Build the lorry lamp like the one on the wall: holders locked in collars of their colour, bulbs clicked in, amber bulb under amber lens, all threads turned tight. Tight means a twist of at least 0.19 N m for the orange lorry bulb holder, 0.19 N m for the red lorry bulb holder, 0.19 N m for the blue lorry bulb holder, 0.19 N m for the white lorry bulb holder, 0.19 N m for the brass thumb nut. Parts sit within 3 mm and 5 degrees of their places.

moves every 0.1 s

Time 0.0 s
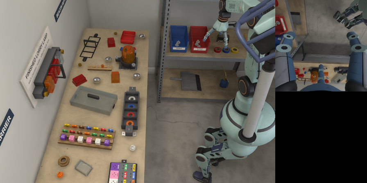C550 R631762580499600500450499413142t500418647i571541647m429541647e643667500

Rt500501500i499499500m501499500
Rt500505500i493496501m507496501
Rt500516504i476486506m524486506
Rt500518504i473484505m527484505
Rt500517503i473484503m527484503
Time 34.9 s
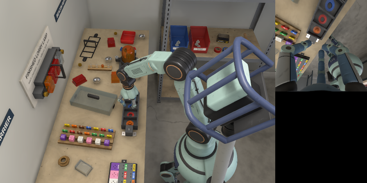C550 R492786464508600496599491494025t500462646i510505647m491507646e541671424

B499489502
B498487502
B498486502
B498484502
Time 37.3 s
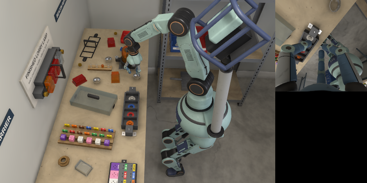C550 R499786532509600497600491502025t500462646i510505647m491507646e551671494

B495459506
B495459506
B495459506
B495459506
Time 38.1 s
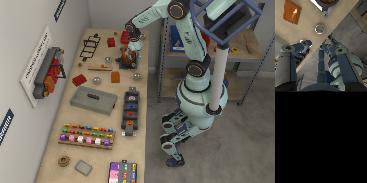C550 R500786564509600497599491506025t500462646i510505647m491507646e554671528

B495461505
B495462505
B496462505
B496463506
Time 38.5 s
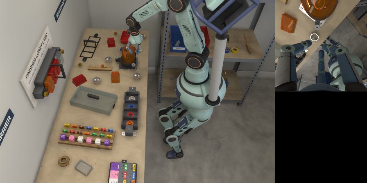C550 R501786580509600497599491507025t500462646i510505647m491507646e555671545

B496464506
B496465505
B496467504
B496468505
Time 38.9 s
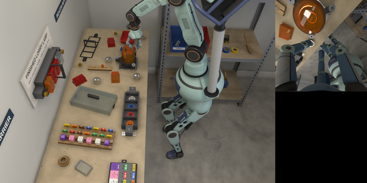C550 R501786594509600497599491509025t500462646i510505647m491507646e555671560

B496468505
B496469505
B497472504
B497473504
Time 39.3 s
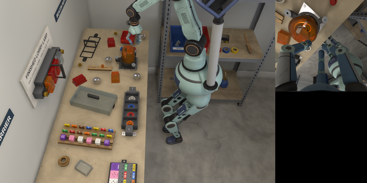C550 R501786606509600497599491510025t500462646i510505647m491507646e555671573

B497475503
B497476503
B497478503
B497479503
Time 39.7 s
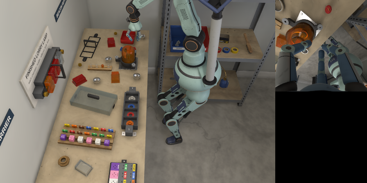C550 R500786615509600498599491511025t500462646i510505647m491507646e556671583

B498481503
B498483503
B498486502
B498487502
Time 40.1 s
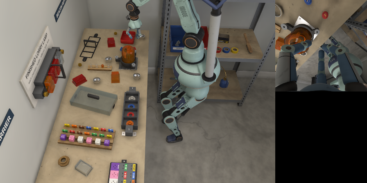C550 R500786622509600498599491512025t500462646i510505647m491507646e556671590

B499489502
B499491501
B499493501
B500495501
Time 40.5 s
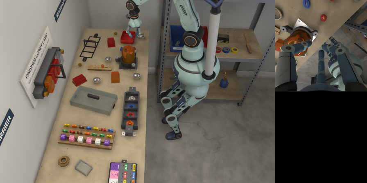C550 R500786625509600498599491512025t500462646i510505647m491507646e556671594

B500497500
hold
hold
R500500500500499500500
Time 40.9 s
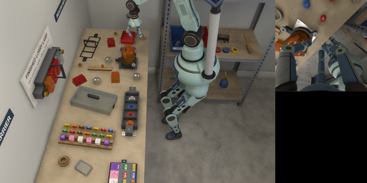C550 R500786625509600498599491512025t500462646i510505647m491507646e555671595

R498501503500492500500
R497503507500483500500
R497507508500475501500
R497509507500470501500
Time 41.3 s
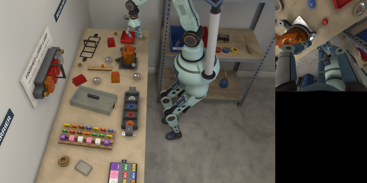C550 R499788628508600500591492540025t500462646i510505647m491507646e554671596

R497510507500468501500
R497510507500468501500
R497511506500468501500
R497511506499468501500
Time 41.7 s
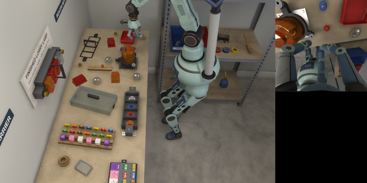C550 R497793631506600503563494578025t500462646i510505647m491507646e552673597

R497511506499467501500
R498511506499467501500
R498511506499467501500
R497510506499468501500
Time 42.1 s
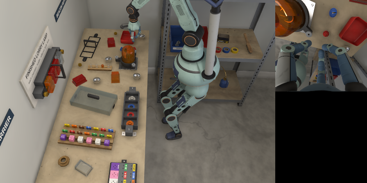C550 R496798634503600504518496598025t500462646i510505647m491507646e549674599

R497510505500468500500
R497511506500468500500
R498512506499467500500
R498511506498467500500
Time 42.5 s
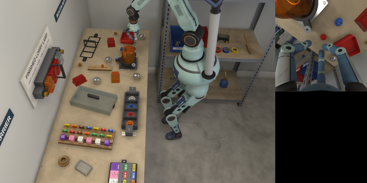C550 R495803636501600503470497595025t500462646i510505647m491507646e546676602

R498511505498468500500
R497511505499467500500
R497511505499467500500
R498511506499468500500
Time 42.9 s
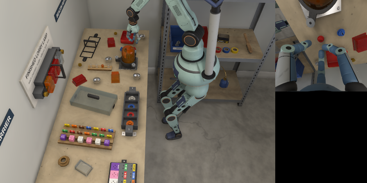C550 R494807638499600501429499570025t500462646i510505647m491507646e543679605

R498512506499468499500
R498512505499469499500
R497513505500475500500
R497516505500482500500
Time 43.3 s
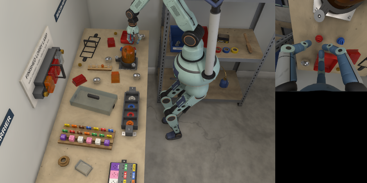C550 R493813641500600500407500536025t500462646i510505647m491507646e539683608

R498519505500491500500
R498520504
R499513502500500500500
hold
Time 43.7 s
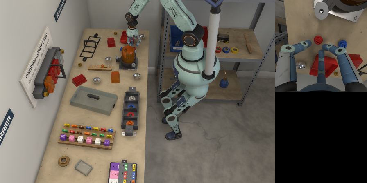C550 R492819642500600500405500531025t500462646i510505647m491507646e535687611

hold
hold
Rt500495500i502501500m498500500
hold
hold
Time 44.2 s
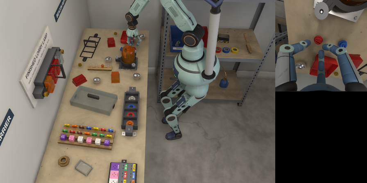C550 R493819642500600500405500531028t500458646i511506646m489507646e535687611

hold
hold
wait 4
R499508500500499500500
R498516500500498500500
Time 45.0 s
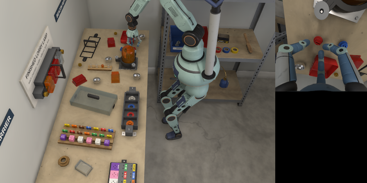C550 R492822642500600500405500530030t500457646i512506647m489507646e534688612

R498518500
R499517500
R500515500
R500512500
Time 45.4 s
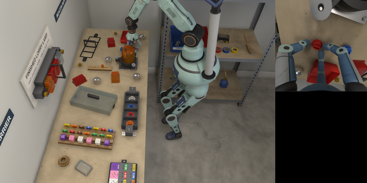C550 R492829642500600500404500529030t500457646i512506647m489507646e530692614

R500506500
hold
hold
Rt500507500i498499500m501499500
Rt500506501
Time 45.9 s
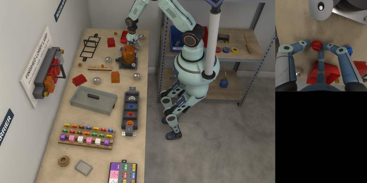C550 R492829642500600500404500529030t500457646i512506647m489507646e529693614

Rt500506500
Rt500507500
Rt500507500
Rt500506500
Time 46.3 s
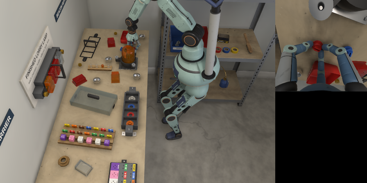C550 R492829642500600500404500529021t500468647i510505647m490506646e530693614

Rt500505500
Rt500507499m500500501
Rt500509498m501499501
Rt500509498m501498501
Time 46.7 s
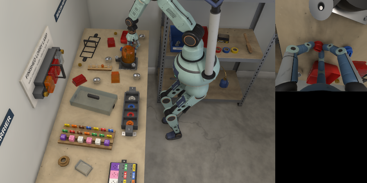C550 R492829642500600500404500529020t500472647i510507647m489508648e530693614

Rt500508497i500498499m502496499
Rt500506497i500496498m503494497
R500500500t500504497i499494498m502493497
R502492500
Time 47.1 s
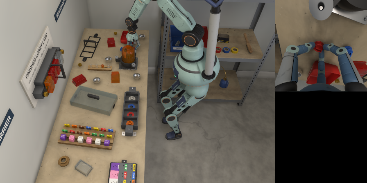C550 R492829642500600500404500529020t500473646i511507647m489508648e530693614

R505482498500499500500
R510469494
R515458490500498500500
R518455481
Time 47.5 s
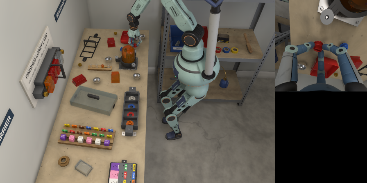C550 R495819640500600500404500528020t500471646i511506646m489506647e538684609

R518458473500498499500
R516462465500497499500
R514466459
R512473453500498500500
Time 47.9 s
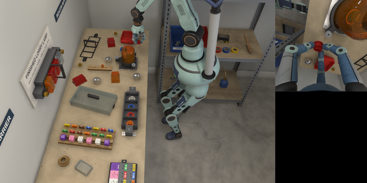C550 R503800625500600501403500524020t500471646i511506646m489506647e553672596

R510480450500498500500
R508484447499498499500
R507488446499497499500
R505491444
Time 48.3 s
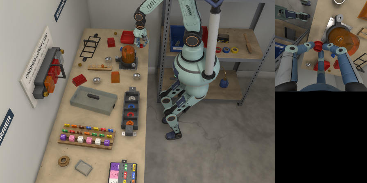C550 R507792603500600501402500521020t500471646i511506646m489506647e565667587

R504494444499498500500
R503497444499498500500
R501499444499497500500
R500501443
